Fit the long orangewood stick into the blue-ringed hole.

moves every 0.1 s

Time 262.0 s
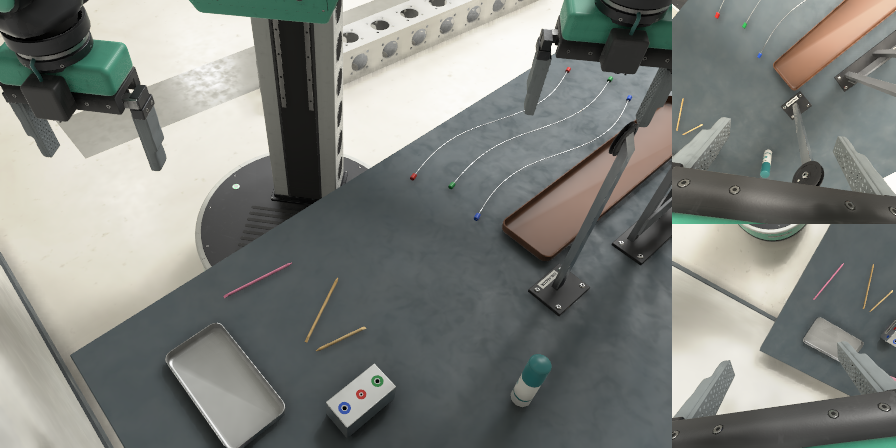C552 R437610358500600501598500482110e360567409 L567610373501600500598499482110e622561448

R499499501500500500488 L499499502
R499499501500513500500
R499499502500534500480
R499499502500547500500
R499499501499551500488
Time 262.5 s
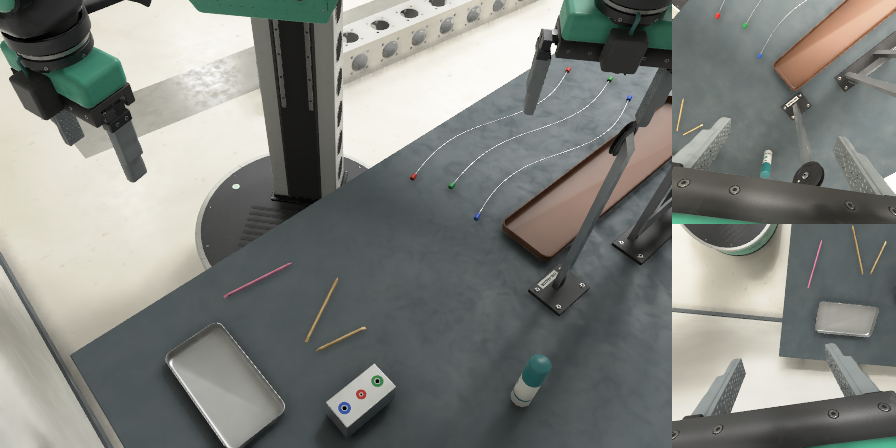C552 R437610359500600501583501444086e360566410 L567610373501600500598499482110e622561448

R499499501499552500500e501491502
R499499501500551499488
R499499501500551499500
R499500501500551500488 L500499501
R500499502500551500500e503489502
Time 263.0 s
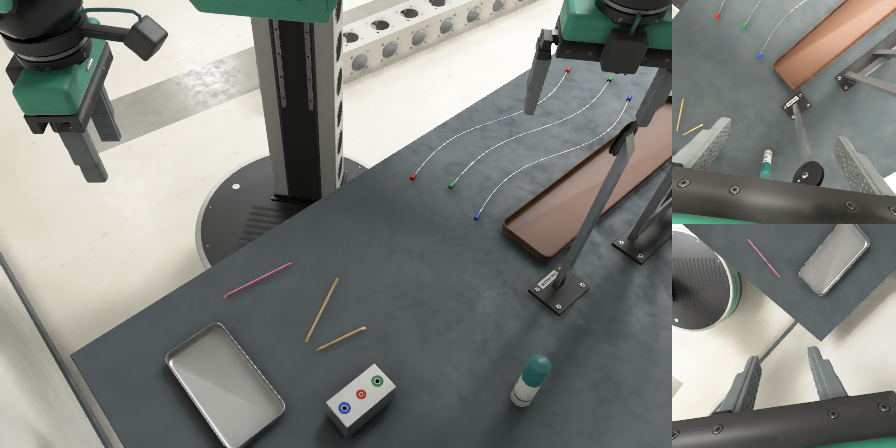C552 R437611358500600501491501400050e360562411 L567610373501600500598499482110e622561448

R500499502500552500488
R499498501499552500500
R499499501499551500488
R505504501500539500500
R515511500500522500500
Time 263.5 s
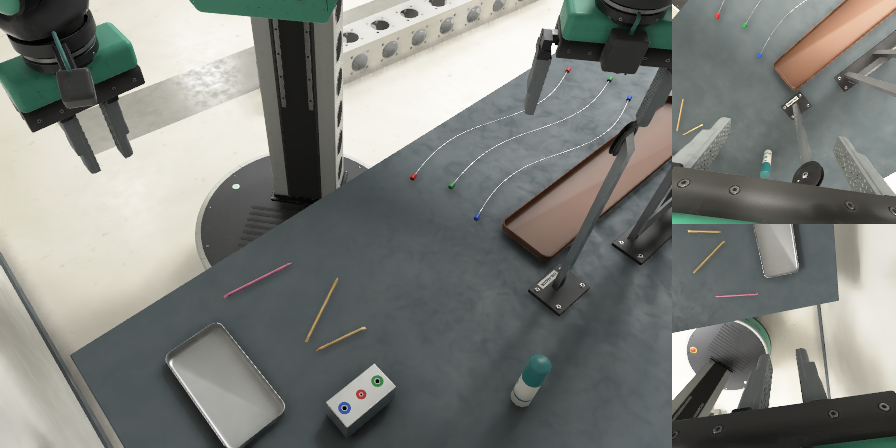C552 R439612358500600501420500440026e361557412 L567610373501600500598499482110e622561448

R527520498500512500500e522504488
R536528497500511500500
R540532498500513500500
R540533498499514500500
R540533498499515499500
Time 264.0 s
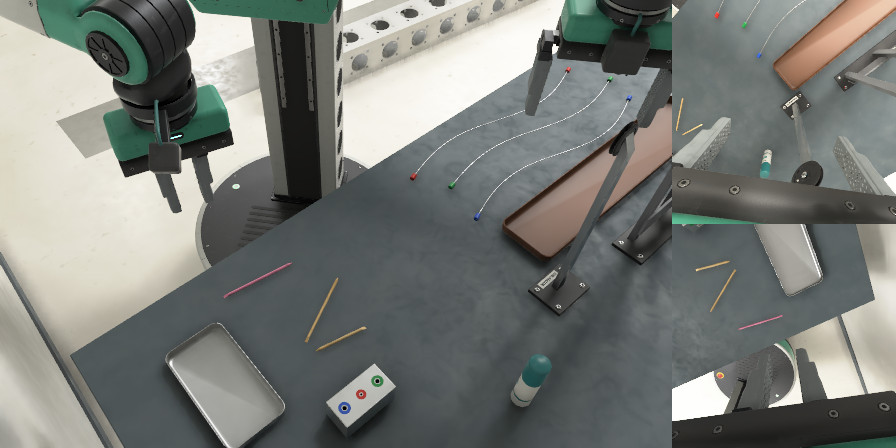C552 R459628357499600501408500461026e377561404 L568610373501600500598499482110e622561448

R538533498499515499500
R537534498499516500500
R536535497499516500500
R533535498499517499500
R530534498499517499500
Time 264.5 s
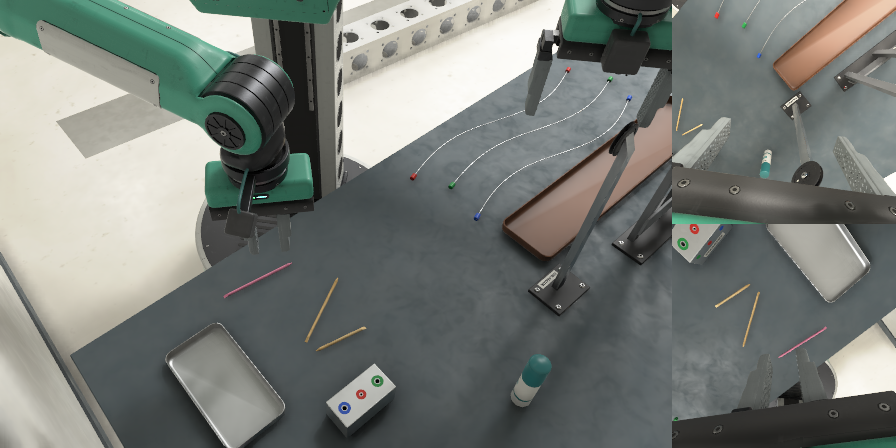C552 R479647355500600500400500491026e396571397 L568610373501600500598499482110e622561448

R527533498500518499500
R525533499500518500500
R520532499499518500500
R517531499499519500500
R512527499499517499500
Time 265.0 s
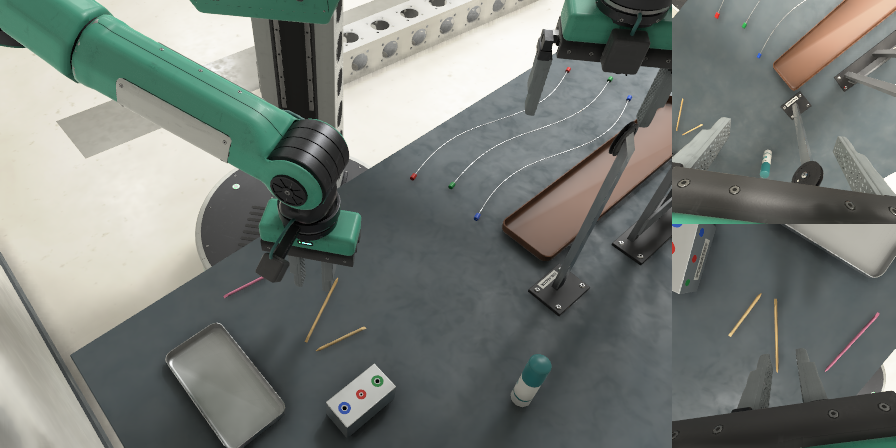C552 R491665354499600501403499525026e410582395 L568610373501600500598499482110e622561448

R508522500499515499500
R503517500499511500500
R501514501500506500500
R500509501
hold
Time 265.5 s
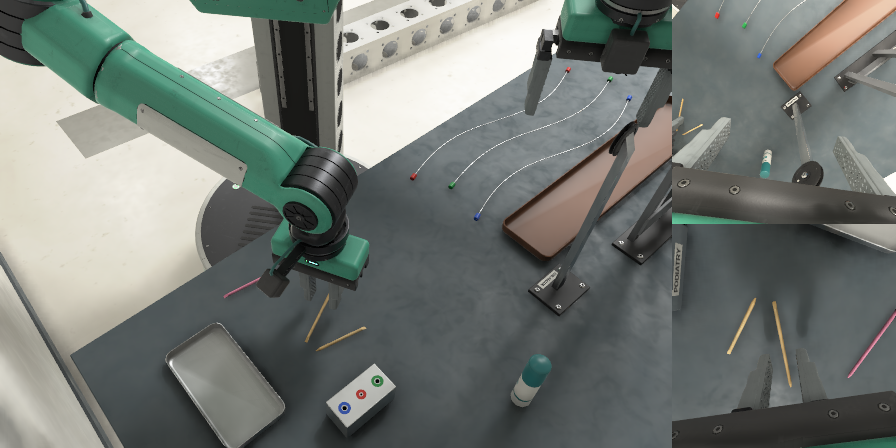C552 R492673353500600500408500538026e414588395 L568610373501600500598499482110e622561448

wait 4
R499498502
hold
hold
hold
R499502500502500499500
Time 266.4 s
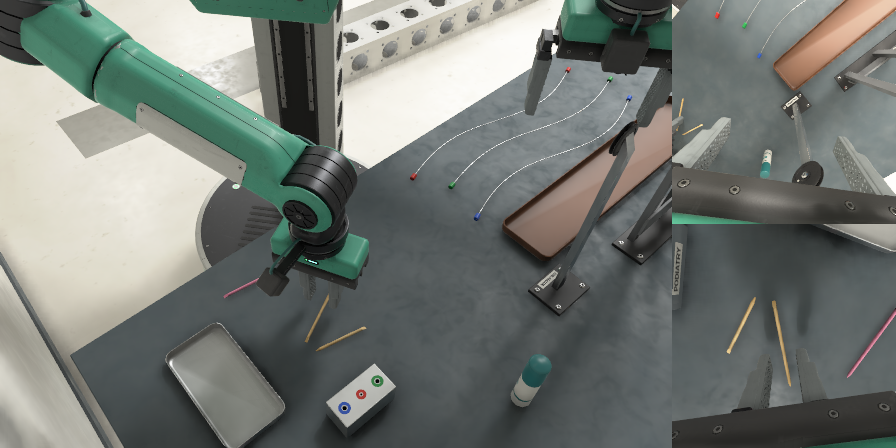C552 R492673354500600500408500538026e414587395 L568610373501600500598499482110e622561448

R499506498504501498500
R499510498
R499511500502500499500
R499508501
R499505501
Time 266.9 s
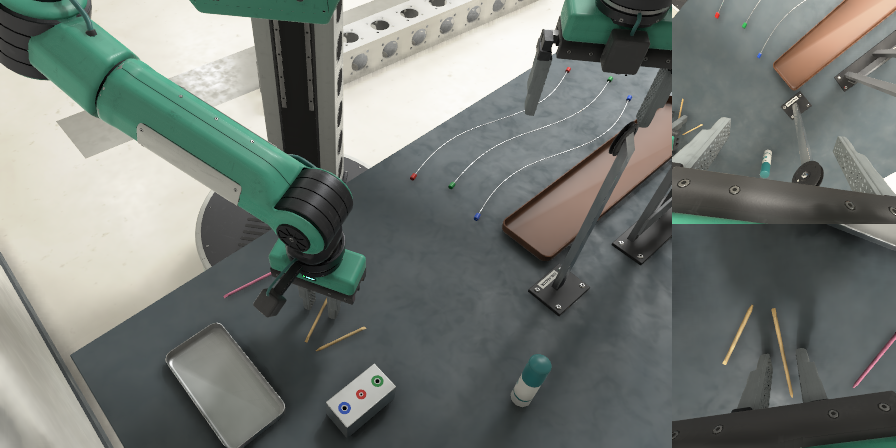C552 R492678353502600505408500539026e415593395 L568610373501600500598499482110e622561448

R500502501
hold
hold
R499500501500500500474
hold
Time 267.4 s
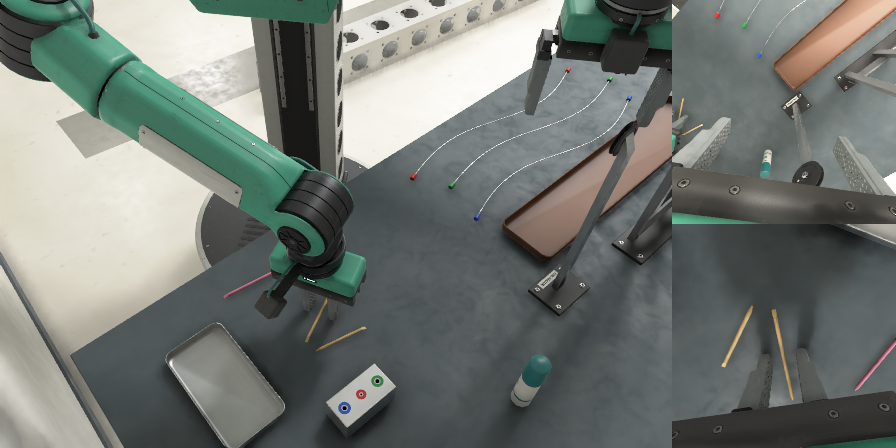C552 R492679353502600505408500539018e415593395 L567610373501600500598499482110e622561448

hold
hold
hold
hold
R500494500498498498500
R501488499496496496500e494490499
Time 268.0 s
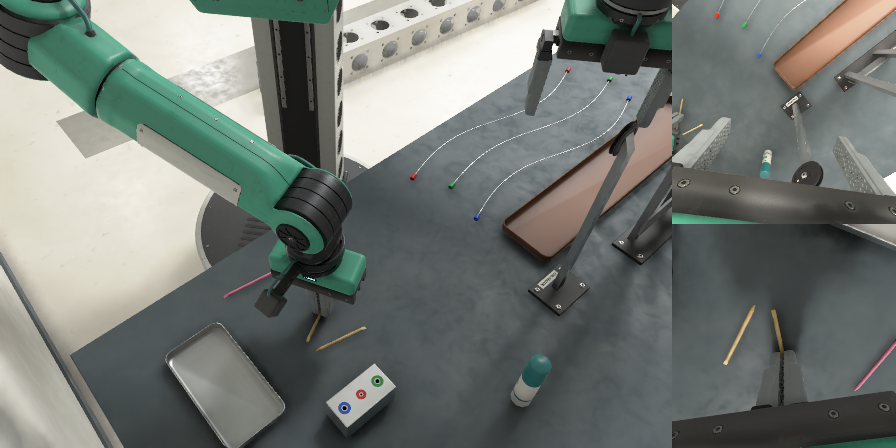C552 R493677352504600503407502537002e414593395 L568610373501600500598499482110e622561448

R502482495492493493500
R503481493490491491500
R504481490489490489500
R504482487488489489500
R504483485488489489500
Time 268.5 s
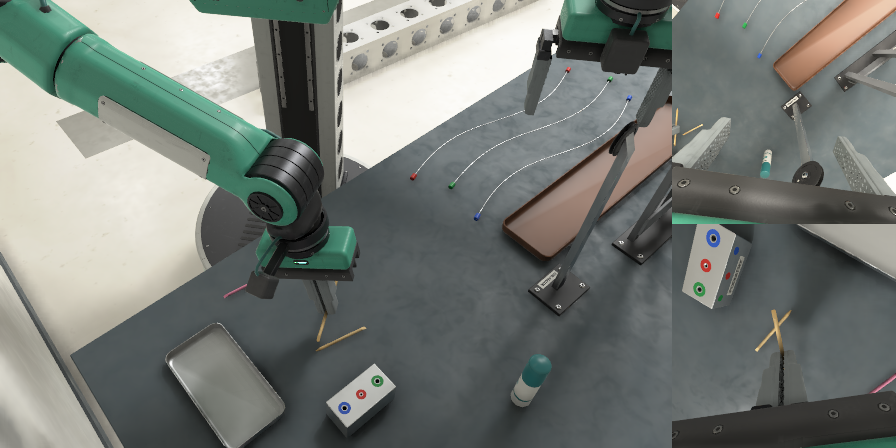C552 R495668347522597486405524517002e404586395 L567610373501600500598499482110e622561448

R504484484488490489500
R504485482487490489500
R503485481487490489500
R503486481487490489500
R503486480487491489500
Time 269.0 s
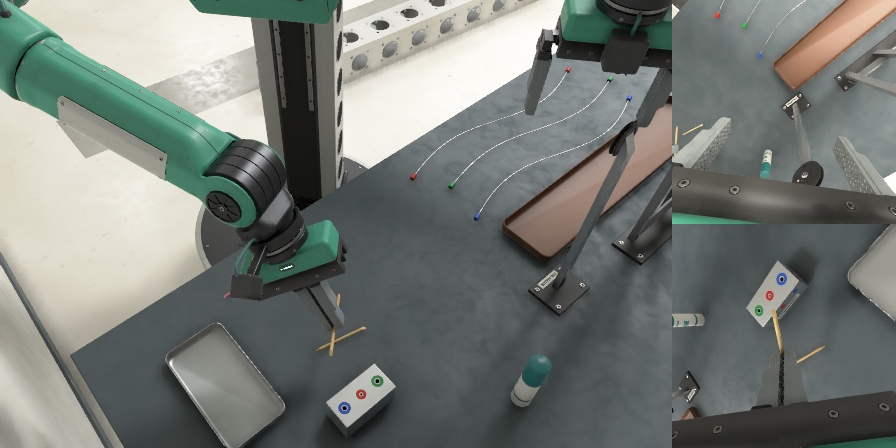C552 R497661336545585471411544492002e394588396 L567610373501600500598499482110e622561448

R502487480486491490500
R502488480485492491500
R502488480484492491500
R501489481484492492500
R500490482484493493500
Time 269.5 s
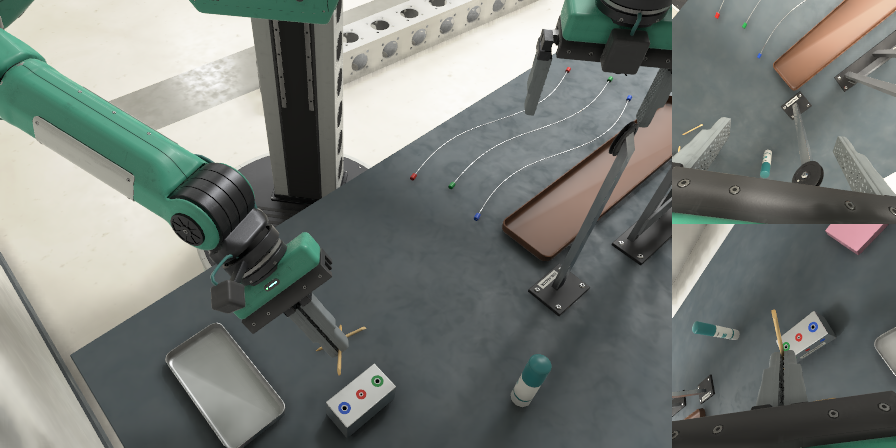C552 R499655325563566459422552465002e388595397 L568610373501600500598499482110e622561448

R500491483483494493500
R500492484482495494500
R500493485482496495500
R500494487481497496500
R500495490481498497500
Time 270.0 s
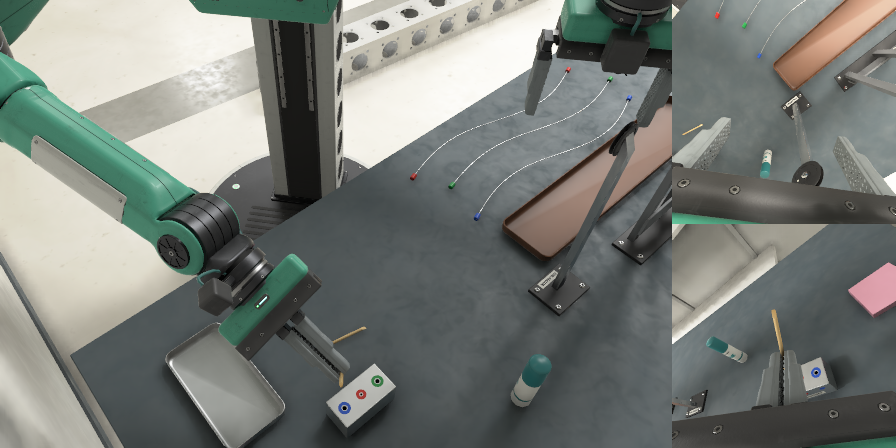C552 R499652316572544446430543442002e386603398 L568610373501600500598499482110e622561448

R500496492481499497500
R499498494481500498500
R499499496480501500500
R500499498480503501500
R501501501481504501500e519566528
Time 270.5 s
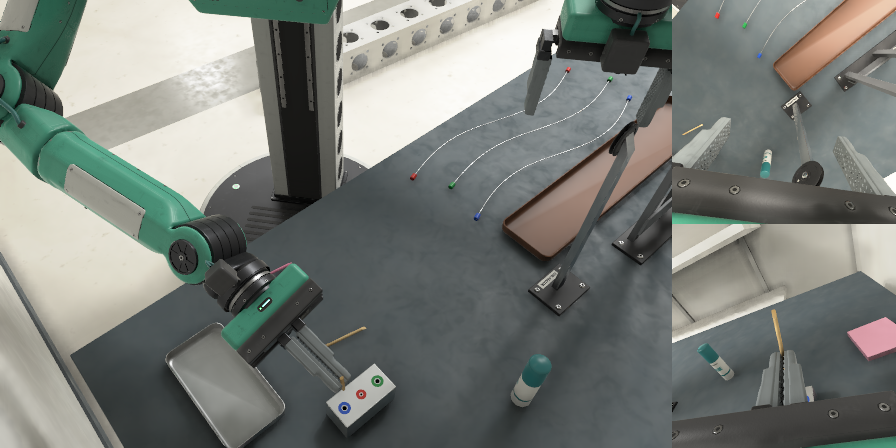C552 R500651313571522433430520432002e386631406 L567610373501600500598499482110e622561448

R500502502481504501500e524563532
R499503503483504502500e526553531
R500503504486504502500
R501503504491504501500
R500503503495503501500
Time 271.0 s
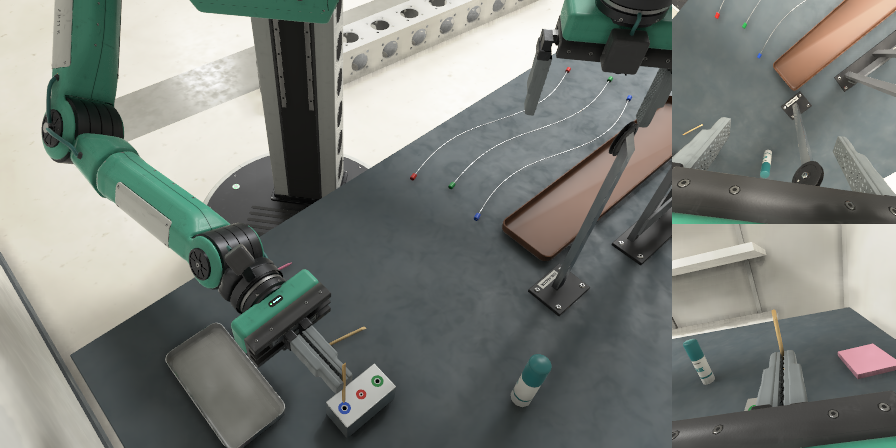C552 R500653314566506425425502434002e397656420 L567610373501600500598499482110e622561448

R500501502497501501500
hold
R499499501
hold
hold
R500500500500500499500
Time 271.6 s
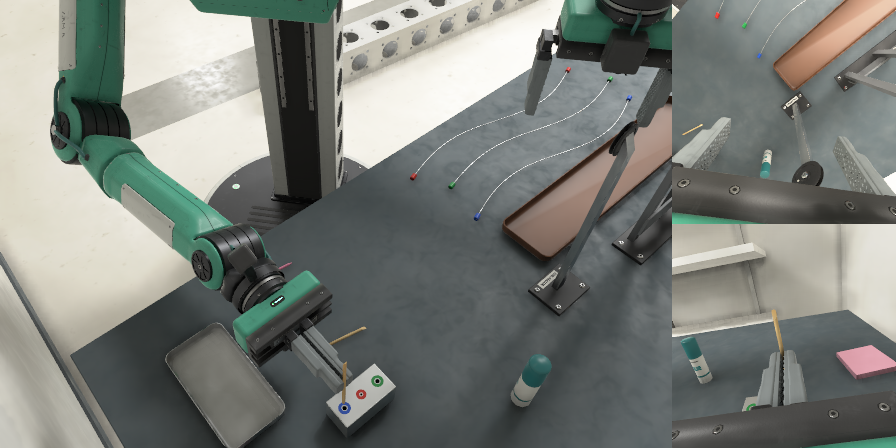C552 R500653314566505425425500434002e399658422 L568610373501600500598499482110e622561448

R499501500e506503502
R499502500500500499500
R500502501
R500503501
R499505501
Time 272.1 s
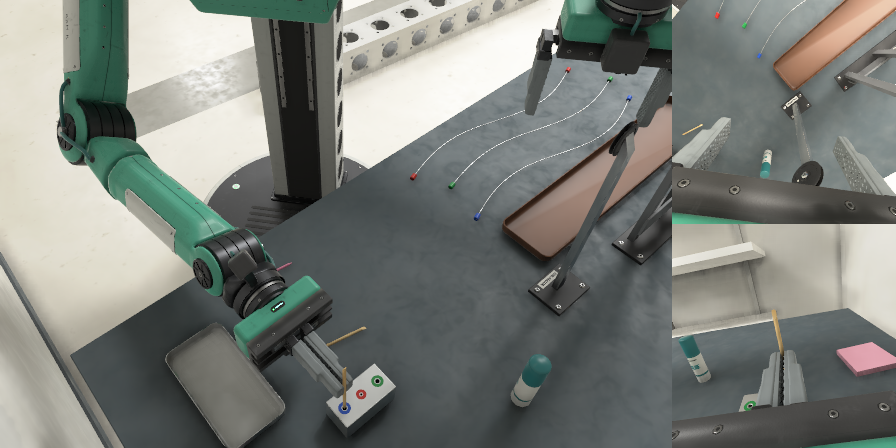C552 R500656313566505425425501434002e401660423 L568610373501600500598499482110e622561448

R499507501
R500508502e506504503
R500509502e507505504
R499509501
R499507501
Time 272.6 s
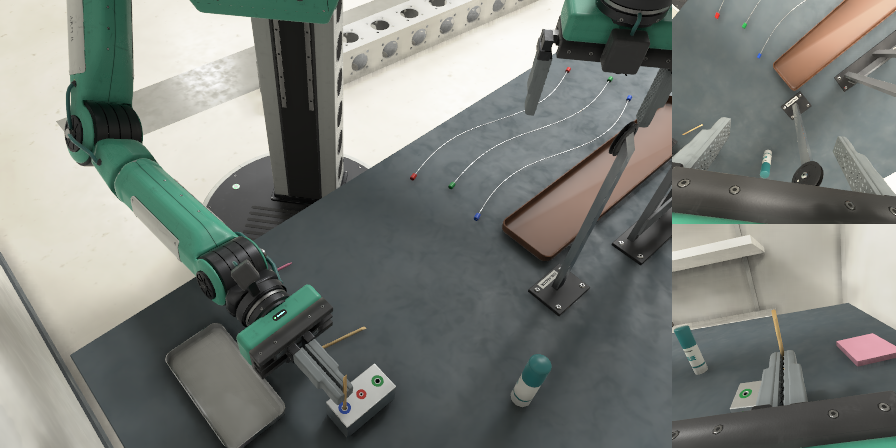C552 R500661314566505425425501434002e403662425 L568610373501600500598499482110e622561448

R499507501
R499506501
R499504501
hold
hold
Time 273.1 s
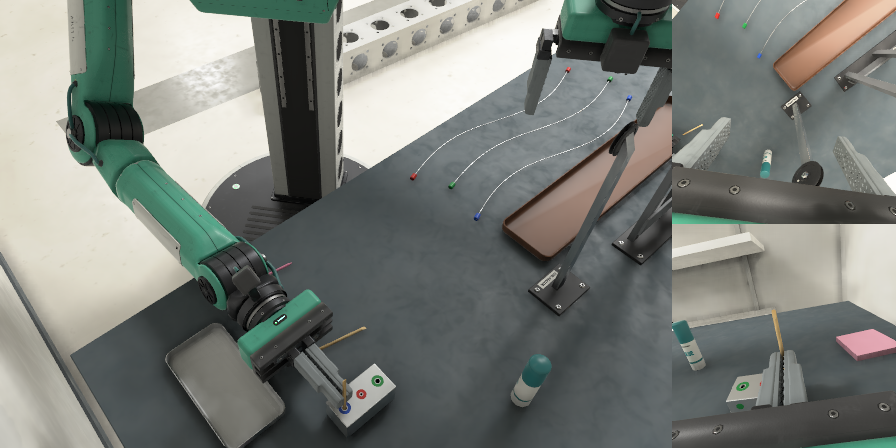C552 R500663314566504425425501434002e403662426 L567610373501600500598499482110e622561448

R499501501500500500523
hold
hold
hold
R497497504500500500525e501503504
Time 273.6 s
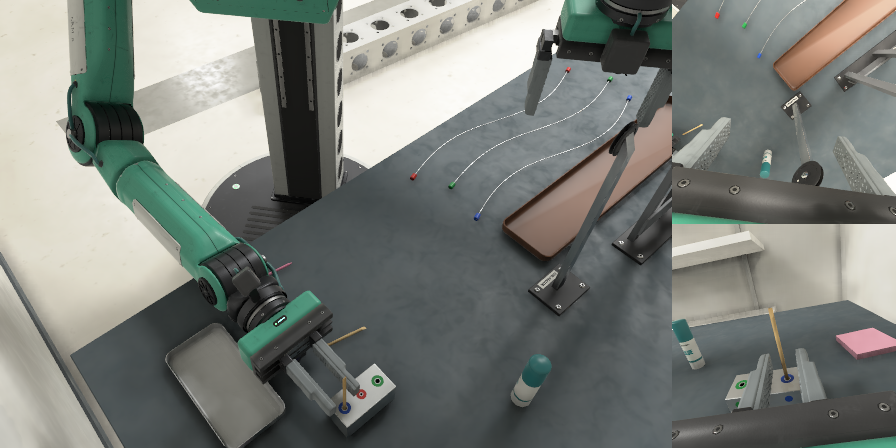C552 R500664313566504425425501434025e403662426 L568610373501600500598499482110e622561448

R492495509
R487491516
R482485521e492517521
R480480525e496521527
R479475526
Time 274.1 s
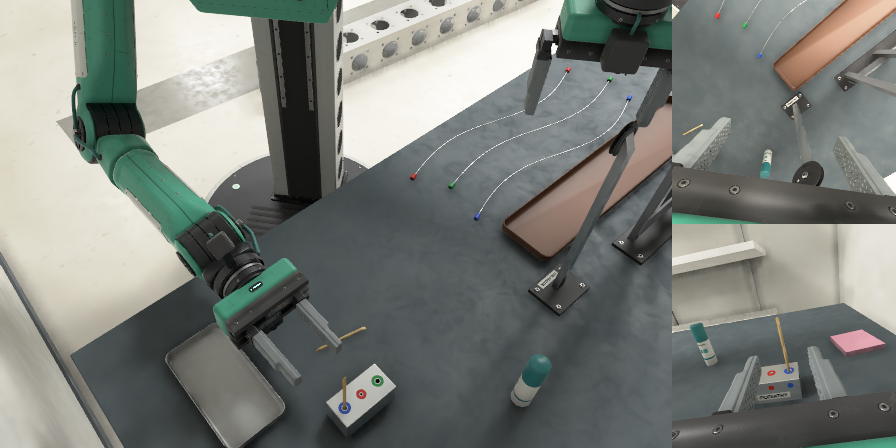C552 R491656323566505425425501434050e400670436 L567610373501600500598499482110e622561448

R481474523
R485477517
R490485511
R496493505
hold
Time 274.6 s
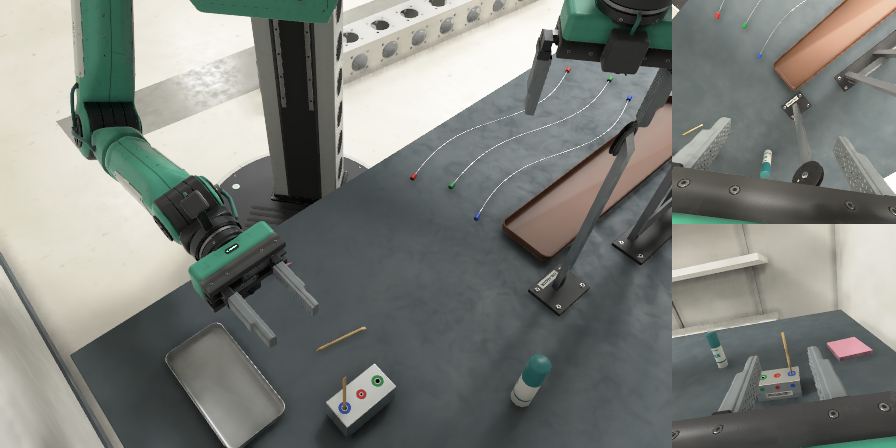C552 R486649329566505425425501434050e396674442 L567610373501600500598499482110e622561448

hold
hold
hold
hold
hold
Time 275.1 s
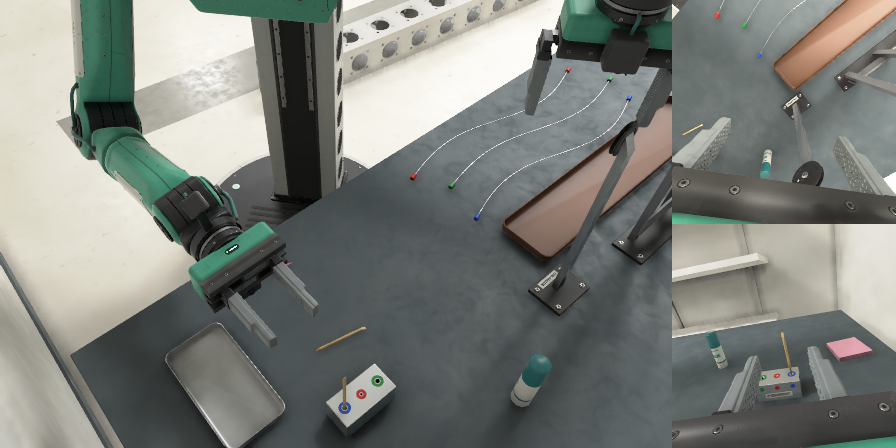C552 R486649329566504425425501434050e396674442 L567610373501600500598499482110e622561448

hold
hold
hold
hold
hold
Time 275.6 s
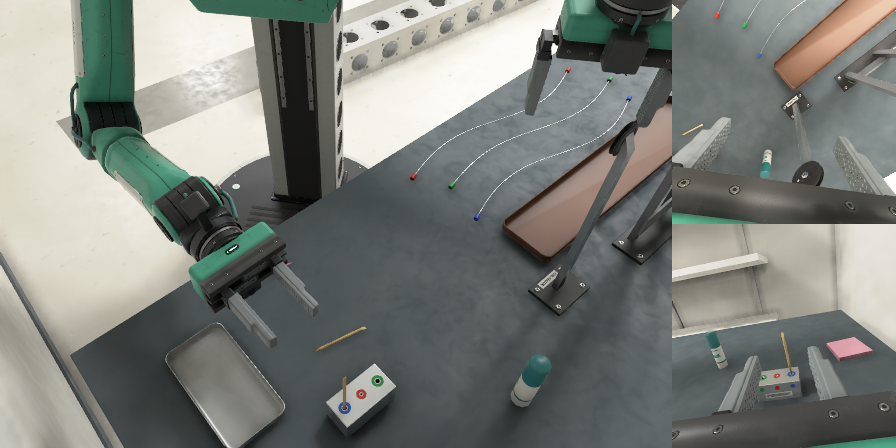C552 R486649329566504425425501434050e396674442 L567610373501600500598499482110e622561448

done
